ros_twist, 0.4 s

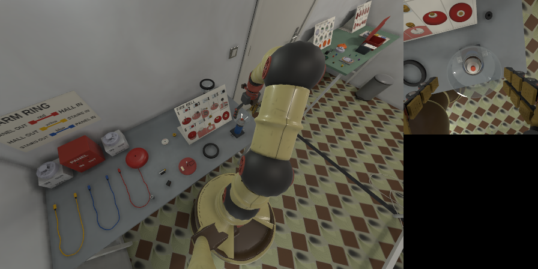R 441 -369 229, 0 -1 -100, -7 -100 1, 121. Base. Camera 38 154 933, 47 -25 -85, -46 -89 0

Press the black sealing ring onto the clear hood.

twist: {linear: {x: -0.028, y: 0.185, z: 0.035}, angular: {x: 0.02, y: -0.01, z: 0.07}}
gripper: {position: 0.132}
cmd_vel: {linear: {x: 0.000, y: 0.000}, angular: {z: 0.000}}
